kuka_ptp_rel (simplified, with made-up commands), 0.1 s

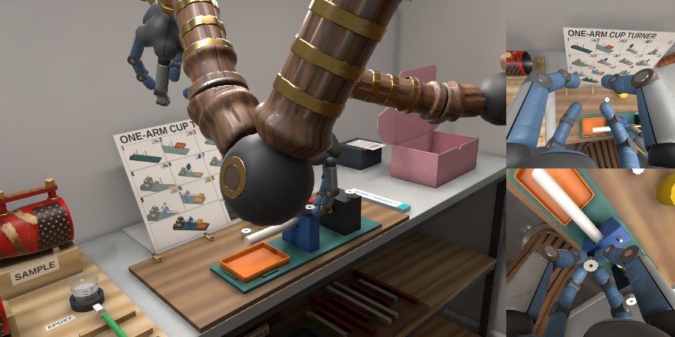R joints 30 22 -82 105 22 -107 147, 480 46 127, 0 -1 -100, 3 -100 1, 24, tips 0 -22 177, 21 0 178, -1 22 178, -22 0 178. L joints 50 22 -52 128 24 -104 154, 677 239 391, 55 -15 -82, 55 -67 50, 53, tips 0 37 179, 36 0 179, 0 -36 179, -37 0 179. Torso joints 564. Base. Camera -144 686 515, 74 -59 -32, -63 -77 -5

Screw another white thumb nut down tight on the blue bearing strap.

R: PTP_REL {A1 0.63, A2 2.13, A3 -2.36, A4 0.22, A5 2.39, A6 1.16, A7 -9.22}
R: GRIP(26.5)
R: SET_middle({middle_x 0.6, middle_y 1.3, middle_z -0.6})
L: GRIP(53.6)
